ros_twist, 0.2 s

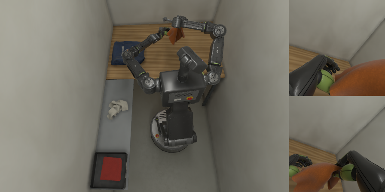R 553 -95 453, 21 -13 -97, 82 -51 25, 0, tips 13 40 126, 22 53 126, 5 54 129, -12 47 122, -28 48 109. L 628 -53 321, 1 -91 -42, -100 -1 -1, 30, tips 15 -24 124, 21 -69 125, 4 -70 125, -12 -70 122, -28 -72 109. Base. Camera -580 245 1489, 46 1 -89, -10 -99 -7

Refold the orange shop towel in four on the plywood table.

right_twist: {linear: {x: 0.000, y: 0.000, z: 0.000}, angular: {x: 0.00, y: 0.00, z: 0.00}}
right_gripper: {position: 0.000}
right_thumb: {thumb_x: 0.000, thumb_y: 0.000, thumb_z: 0.000}
right_index: {index_x: 0.000, index_y: 0.000, index_z: 0.000}
right_middle: {middle_x: 0.000, middle_y: 0.000, middle_z: 0.000}
right_ring: {ring_x: 0.000, ring_y: 0.000, ring_z: 0.000}
right_little: {little_x: 0.000, little_y: 0.000, little_z: 0.000}
left_twist: {linear: {x: 0.006, y: -0.035, z: 0.006}, angular: {x: 0.00, y: 0.00, z: 0.00}}
left_gripper: {position: 0.030}
left_thumb: {thumb_x: 0.000, thumb_y: 0.000, thumb_z: 0.000}
left_index: {index_x: 0.000, index_y: 0.000, index_z: 0.000}
left_middle: {middle_x: 0.000, middle_y: 0.000, middle_z: 0.000}
left_ring: {ring_x: 0.000, ring_y: 0.000, ring_z: 0.000}
left_little: {little_x: 0.000, little_y: 0.000, little_z: 0.000}
cmd_vel: {linear: {x: 0.000, y: 0.000}, angular: {z: 0.00}}
